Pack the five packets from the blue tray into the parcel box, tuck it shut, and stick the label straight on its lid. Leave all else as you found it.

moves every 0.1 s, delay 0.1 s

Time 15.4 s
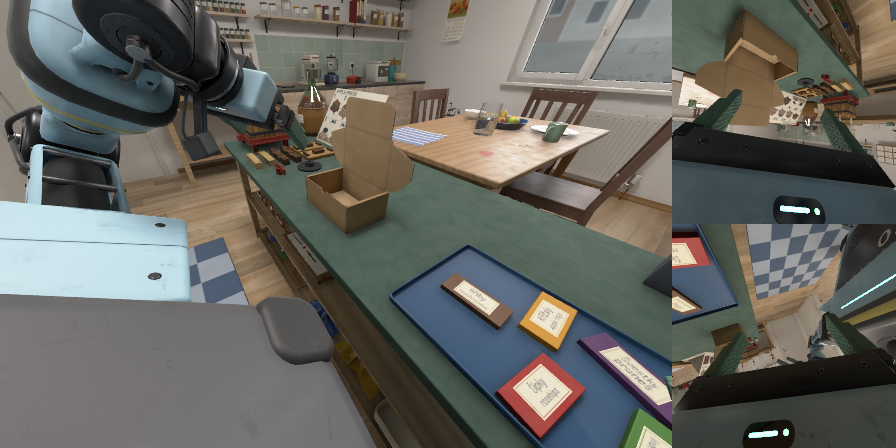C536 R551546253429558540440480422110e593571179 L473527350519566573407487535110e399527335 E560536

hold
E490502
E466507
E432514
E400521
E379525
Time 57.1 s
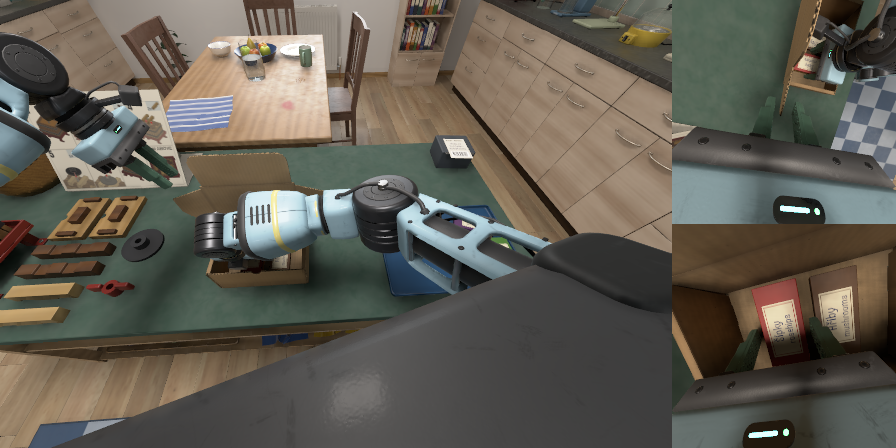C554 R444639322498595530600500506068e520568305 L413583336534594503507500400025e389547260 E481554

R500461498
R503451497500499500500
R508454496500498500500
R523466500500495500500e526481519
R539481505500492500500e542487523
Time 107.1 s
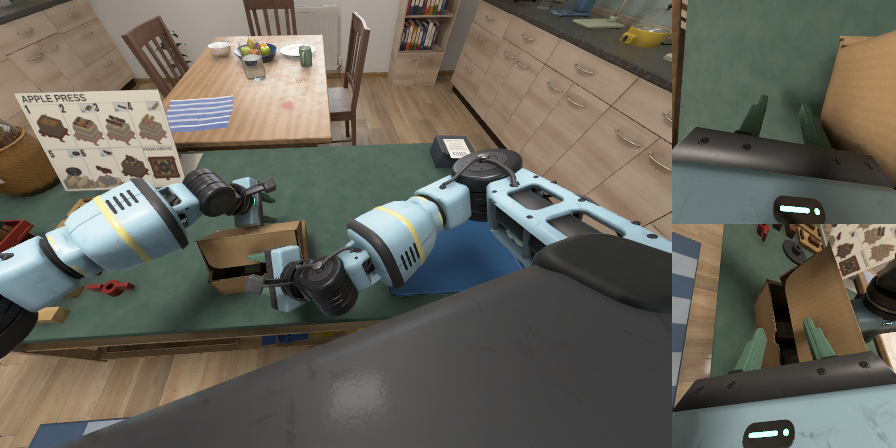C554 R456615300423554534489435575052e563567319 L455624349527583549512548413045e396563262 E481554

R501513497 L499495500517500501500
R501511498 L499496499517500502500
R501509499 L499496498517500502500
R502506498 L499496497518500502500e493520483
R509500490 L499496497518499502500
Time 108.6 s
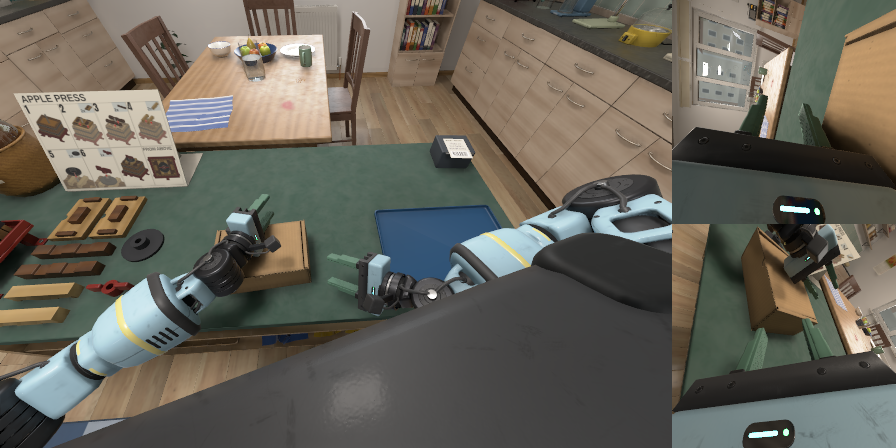C554 R499617305417532545499418557046e608568305 L455613346521519596502598480045e393594237 E481554

R540497533507502504500e535483474 L499475499500500499496
R539497534507503504500e529485476 L497479498495501496500
R540496535506505504497e524486478 L495492495489501493497
R540497535505505503500e519487481 L494498494486501492500
R540497536505506502500e516487484 L493500494484500491497
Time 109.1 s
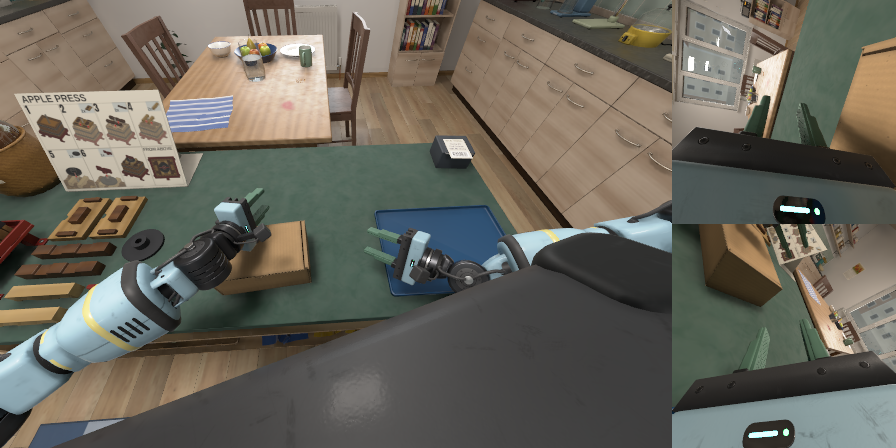C554 R521616323418520553509412546043e627559291 L454606344523528593509595469038e388586239 E481554

R540497535505507501500 L494499494484499492500
R540497535504508500497 L494499493485499492497
R541498536503509500500 L493499493484499492500
R541498535503510499500 L493500493484499493497
R541498535503511498500 L493499493484498494500
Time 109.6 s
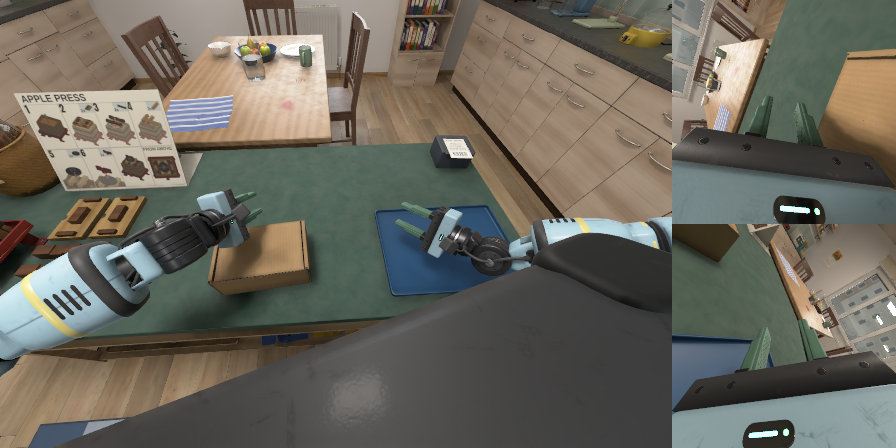C554 R544614343426514566515408537040e634553283 L450605341528551582524579443029e381573241 E481554

R541498535502511498497 L494500492484497494497
R542498536501512497500 L494499493484496493500
R543499535501513495500 L493499493484496494496
R542499535501514494500 L493499492484496495500
R543499535501514494497 L493499492484496495497
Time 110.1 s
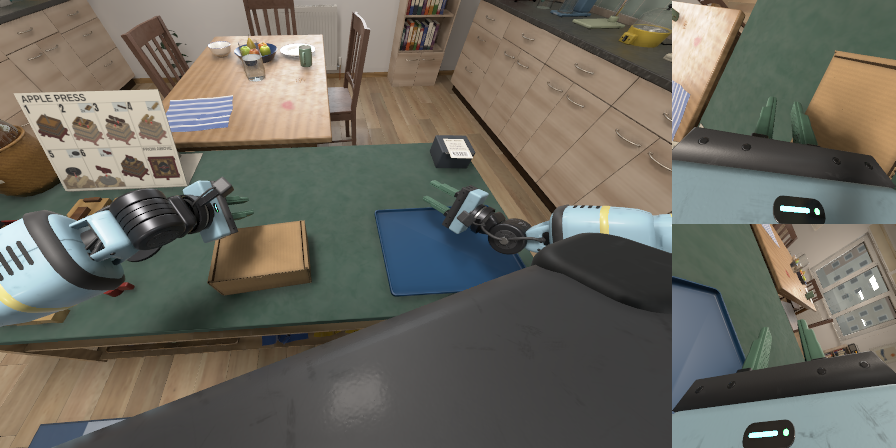C554 R567613363444516581517406530037e637550279 L446605336529570565537555425022e378563244 E481554

R543499535500515494500 L493499492484495495500
R543499535500516493500e498497505 L493499492483495496497e501486506
R543499534500516492500e496498508 L493499492483495497500
R543498534500516491497 L493499492484494497497
R542500533499515490500 L493499491484494497500
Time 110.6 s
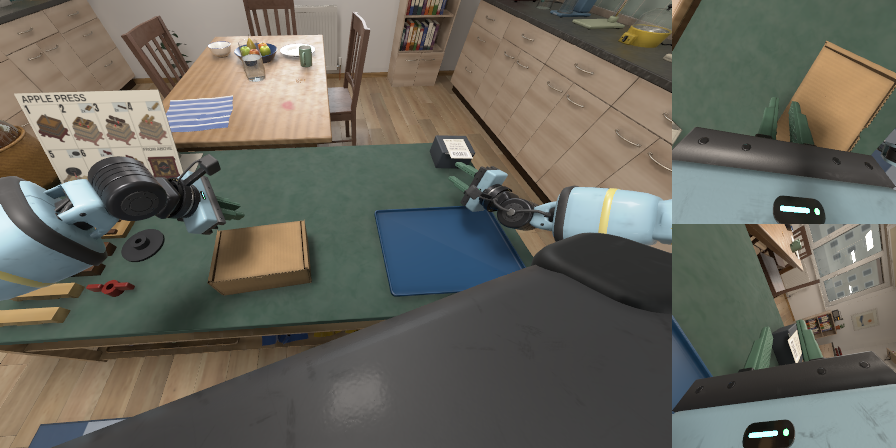C554 R591612382472521593512404525031e636549280 L442604331530585544548526416013e378556246 E481554

R541499532500515490500 L493498492484494498497
R540499531500515491500 L493498492484493499500
R537499529500515491500 L493499492485493499500
R523499518500509494500 L496499495491496499500
hold
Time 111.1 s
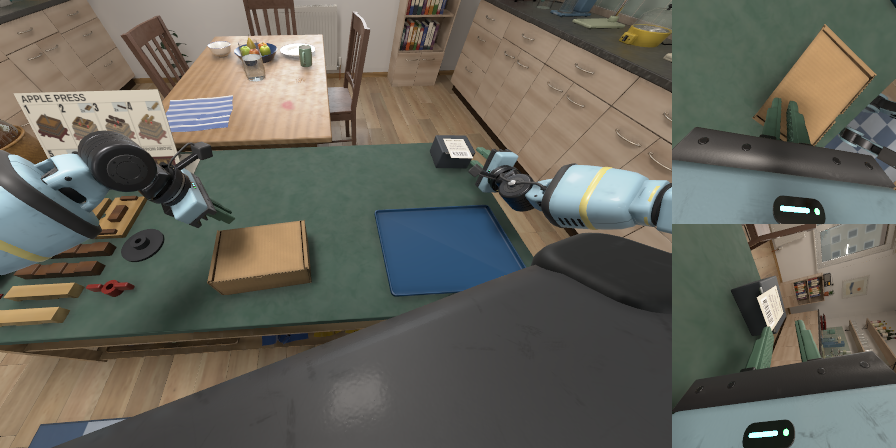C554 R613612399501524597501403524031e632551287 L438603327529593522559501419010e380553250 E481554

hold
hold
R499512509503500500500
R498523517505500500500e479517523
R496528519506500500500
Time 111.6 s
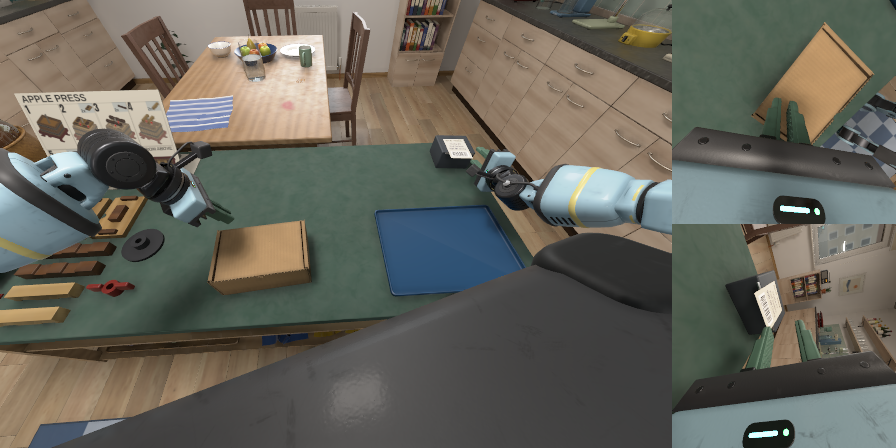C554 R613615402502521598501402521031e630553290 L438603327529593521559500419010e381553251 E481554

R496524519507500500500
R497520518505500500500
R499512519503500500500
R500506519
R500503517500500500468
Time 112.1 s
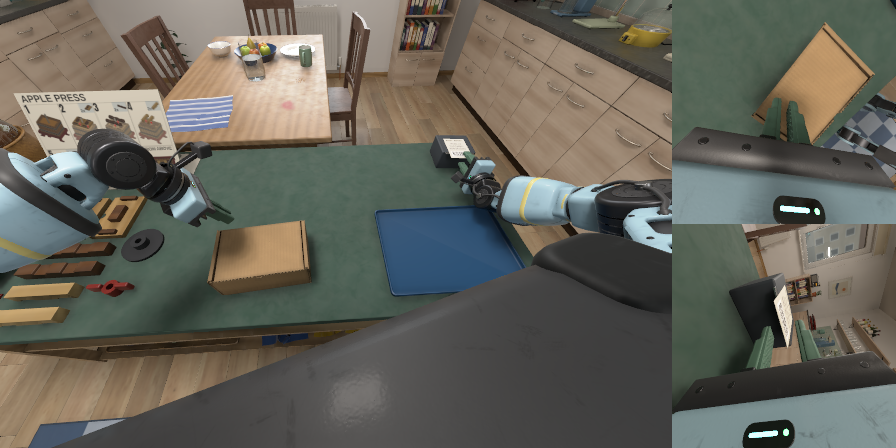C554 R612625412501512599501401512031e615565300 L438603327529593521559500419010e381553250 E481554

R501500511
hold
hold
R500501500
L500500500
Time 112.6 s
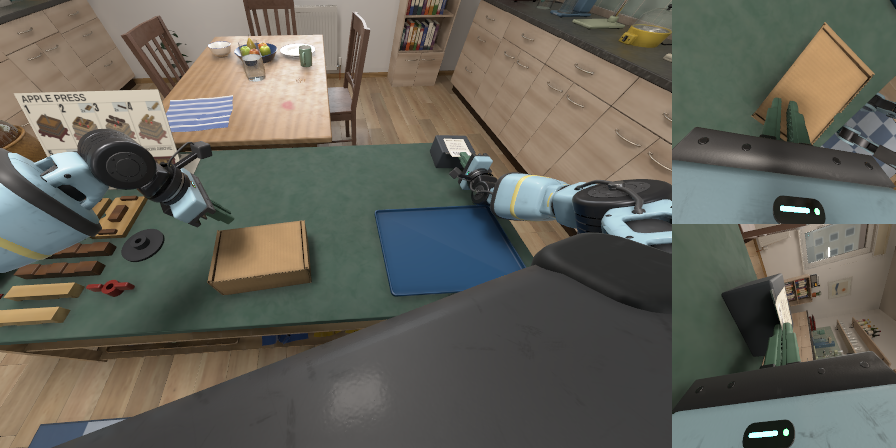C554 R612625417501512599501401512000e611568303 L438603327529593521559500419010e381553251 E481554

hold
R500502500499500499500
hold
hold
R499496493
R499491486
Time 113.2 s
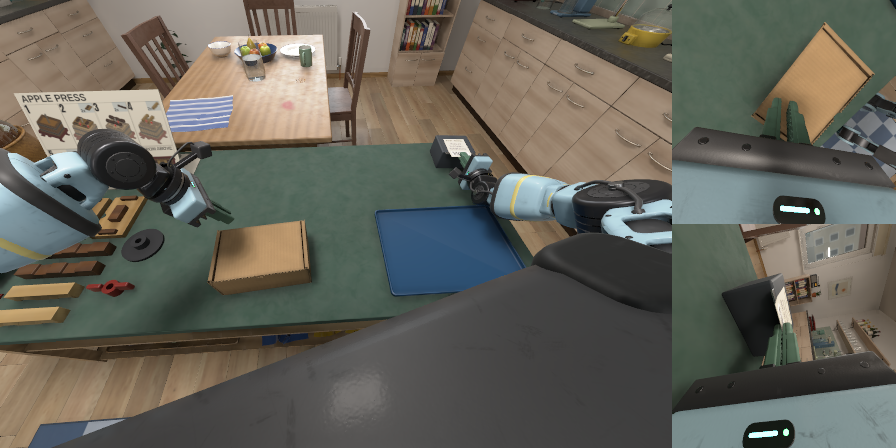C554 R612625417501512599500401512000e611568303 L438603327529593521559500419010e381553251 E481554

R500482479
R500475479
R499470478
R496470476
R480478475501499500500e517482485
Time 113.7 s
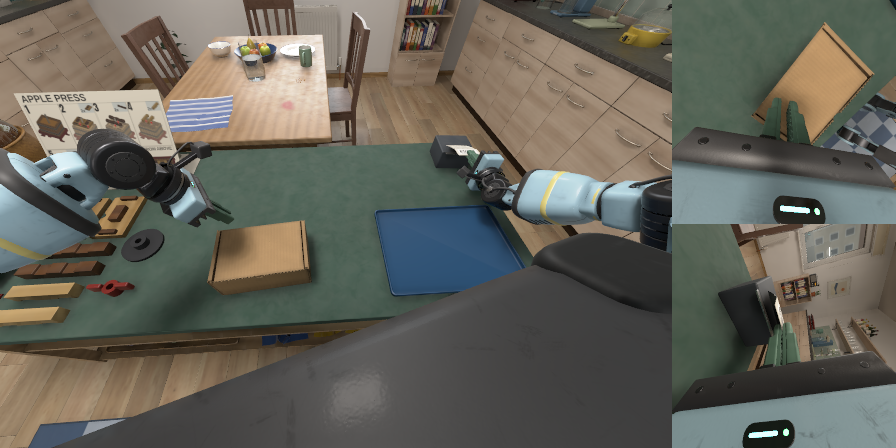C554 R611615406502513599500401513000e625558294 L438603327529593521559500419010e380553250 E481554

R461489474501498500500
R452495474501498500500
R452496474
R452496473501498500500
R452497473e494501507
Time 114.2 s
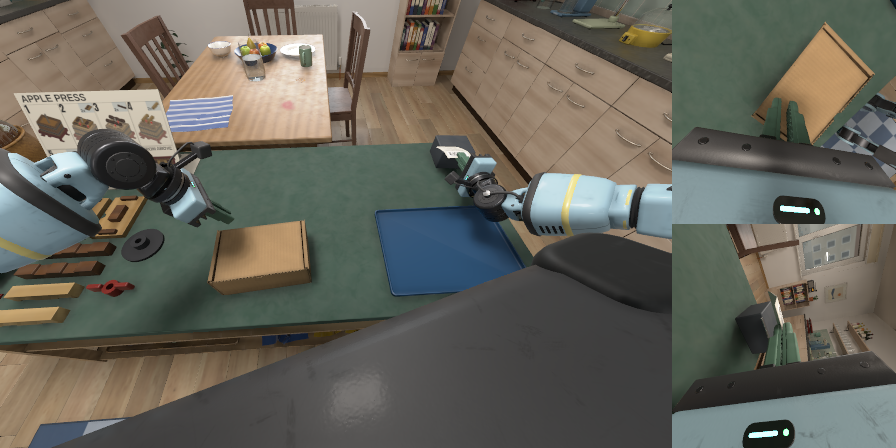C554 R592608392500512599500401512000e630553290 L438603327529593521559500419010e381553250 E481554

R452497474
R451496474501498500500
R452497473
R453496473500499500500e485508515
R453496474500498500500e480509518
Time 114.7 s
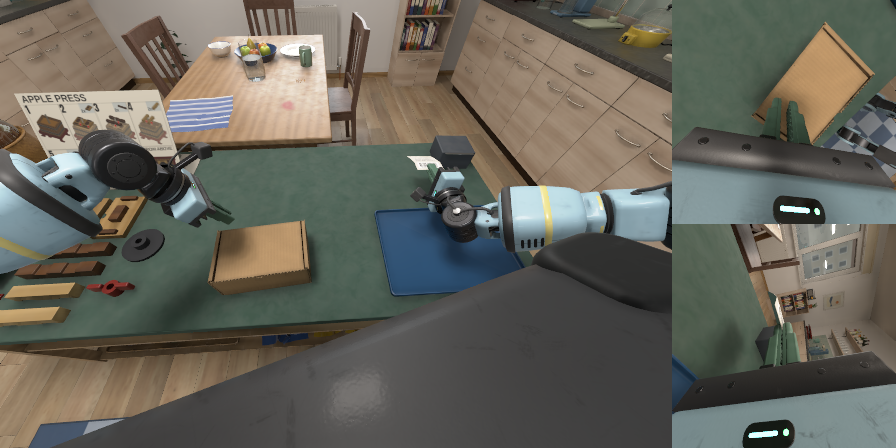C554 R566607376497511599500401511000e625556295 L438604327529593521559500419010e381553251 E481554

R453496474e477512518
R452497473501499500500e473514519
R452497473501498500500e469516519
R452497474e467517518
R452497473500499501500e463518518
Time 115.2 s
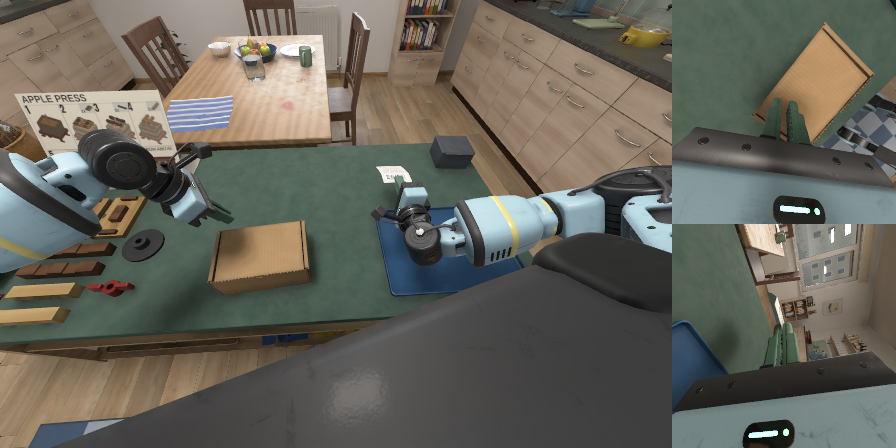C554 R539604361494511599499401510000e611563305 L438603327529593521559500419010e381553251 E481554

R452496473500499501500e459518516
R453497474500498500500e457517513
R453496474e454517511
R453497473501499500500e451518508
R453497473501498500500e453522501
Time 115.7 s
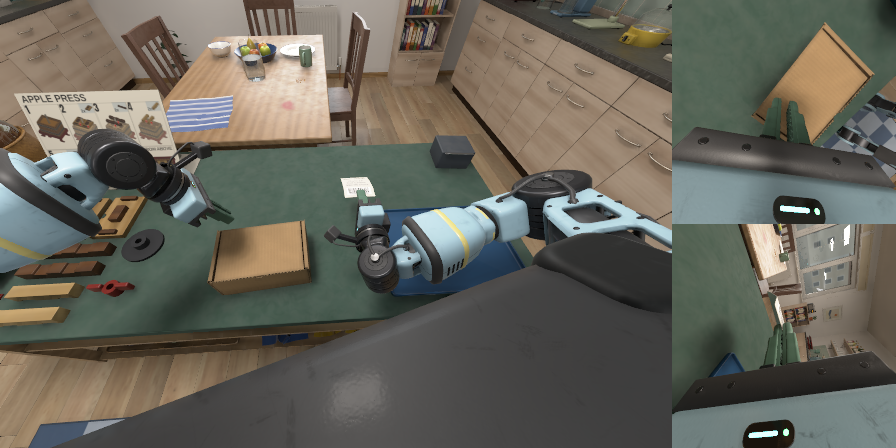C554 R513602346491511599499401511000e588573313 L438603327529593521559500419010e380553250 E481554

R452497473e457531491
R453499472500499500500e459538483
R454500472501499500500e459540476
R454503472501498500500e461538471
R454504471e461536466
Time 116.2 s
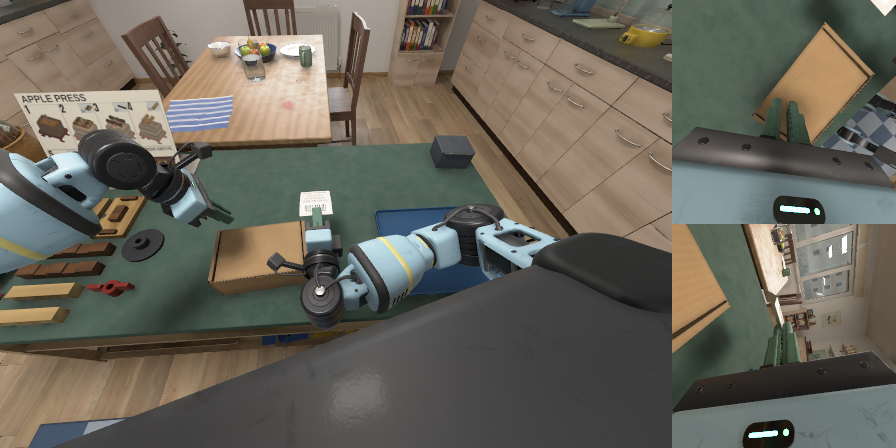C554 R486601331489510599499400510000e564590307 L438603327529593521559500419010e381553250 E481554

R454506471501498500500e461533461
R455508471e463529457
R455509470500498500500e463525453
R458509472500498500500e467520454
R475506483e481511471
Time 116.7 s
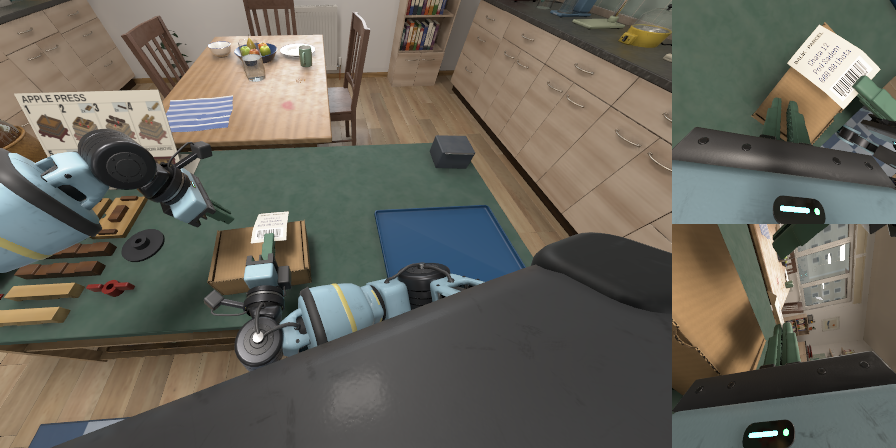C554 R461605315487509599499400509000e542608284 L438603327529593521559500419010e381553250 E481554

R492502494
hold
hold
hold
hold
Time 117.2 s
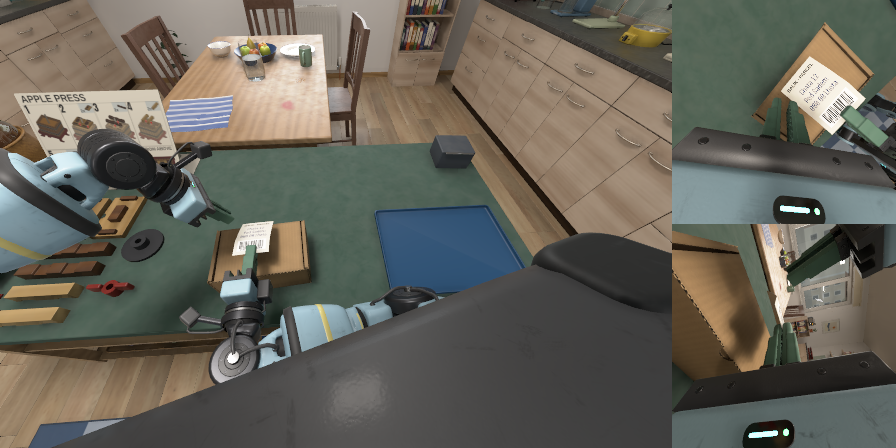C554 R455606310486509599499400509000e536610276 L438603327529593521559500419010e380553250 E481554

R501509500500499500500 L511506500
R501518500500498500500 L522513499500499500500
R501520501 L527515499e510505511
R501517500499499500500 L526515499500499500500
R501516498495500499500 L521518499
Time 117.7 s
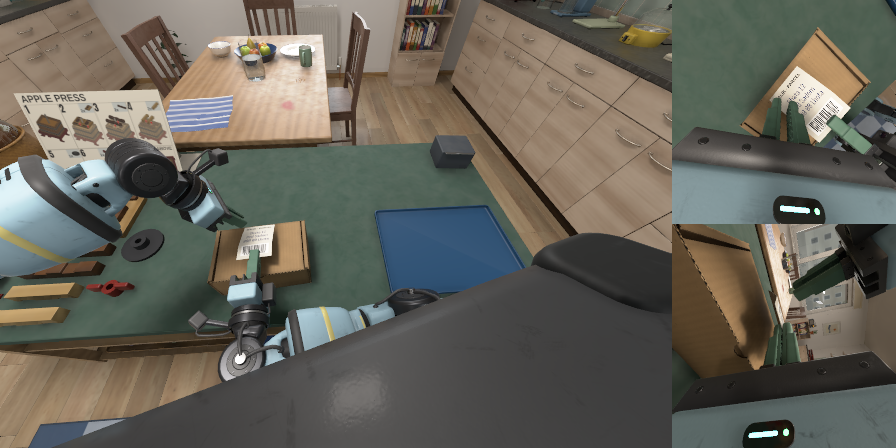C554 R455612310484509598499400509000e538611276 L446607326529593522560500420010e383554253 E481554

R500515497492500499500 L516522499
R500509498494500499500 L509524501
L502523503500499500500
L499520504
L499516504500500500500
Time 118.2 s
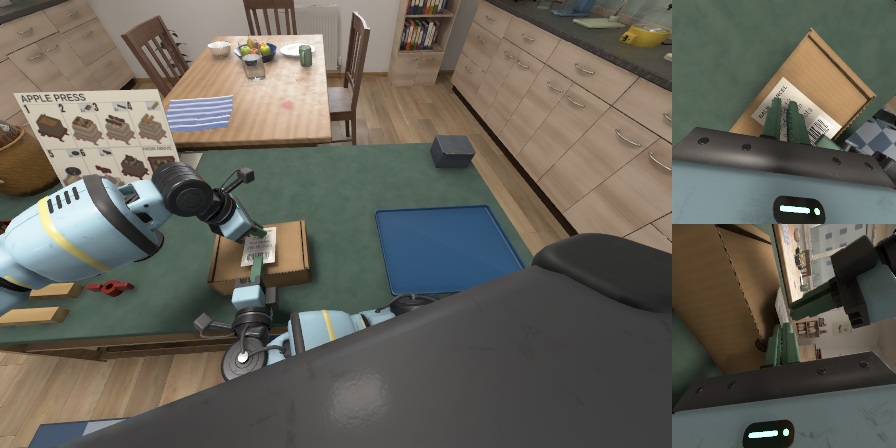C554 R455618309484517597497402517000e539613273 L453619326528593522561500421010e388560256 E481554

L500510502
R500500500500500500513
R500498500
R500496500
hold
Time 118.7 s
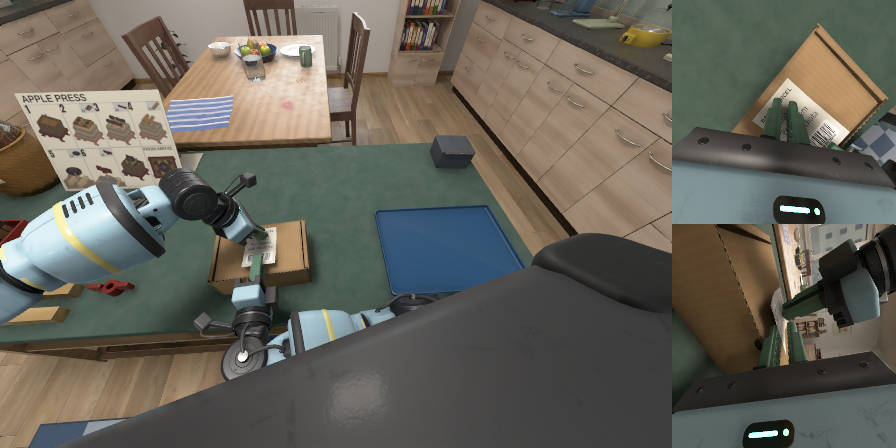C554 R455617310484517597497402517013e539613274 L453622328528593522561500421010e389562257 E481554

hold
hold
hold
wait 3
R499501502
hold
